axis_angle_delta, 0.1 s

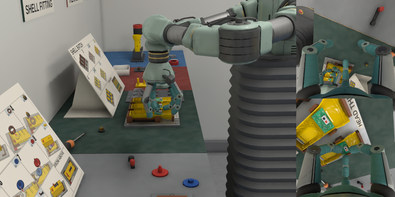R 483 77 49, 0 0 -100, -49 87 0, 20, tips 0 -18 132, 15 9 132, -15 9 132. L 480 287 127, 0 0 -100, 62 78 0, 70, tips 0 44 147, 38 -21 147, -37 -21 147. Base. Camera 457 1388 519, 5 -95 -31, -100 -4 -3

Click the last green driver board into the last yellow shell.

right position: 0.0 -0.1 -0.1; rotation: -0.03 0.03 -1.00 2.0; gripper: 2.0; thumb: 0.0 0.0 0.0; index: 0.0 0.0 0.0; middle: 0.0 0.0 0.0
left position: 0.0 0.0 0.0; gripper: 7.0; thumb: 0.0 0.0 0.0; index: 0.0 0.0 0.0; middle: -0.1 0.0 0.1
